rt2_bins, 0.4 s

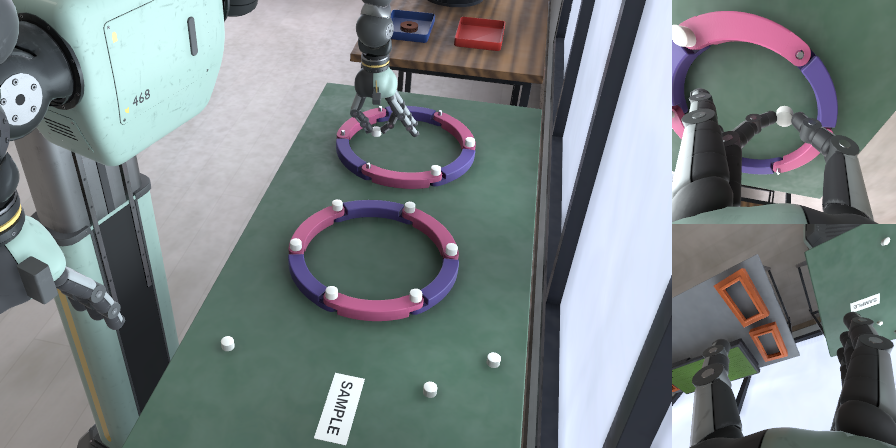R 398 -467 440, 0 0 -100, 0 100 0, 126, tips 0 -75 145, 23 74 147, 0 74 147, -23 74 147. L 195 556 93, 5 2 -100, -90 -44 -6, 15, tips 0 18 144, 23 -86 142, 0 -15 146, -23 -83 144. Base. Camera 849 -692 934, -41 67 -62, 85 52 1

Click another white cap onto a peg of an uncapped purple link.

0 128 128 128 128 128 128 0 128 128 128 128 128 128 128 128 128 128 128 128 62 149 120 127 128 119 254 128 128 128 128 128 128 128 128 128 128 128 128 128 128 128
